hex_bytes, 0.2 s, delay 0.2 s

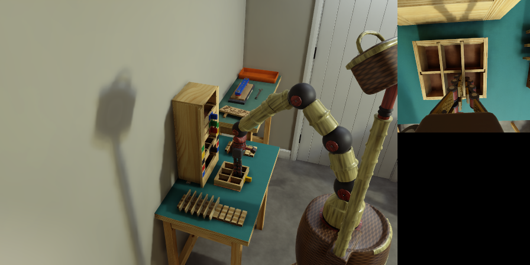R 184 1231 1410, 0 100 -1, 38 1 92, 5. Base. Camera 1268, -2 56 82, 100 3 0

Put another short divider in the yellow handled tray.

7FC7FE825800800800FFF800800800
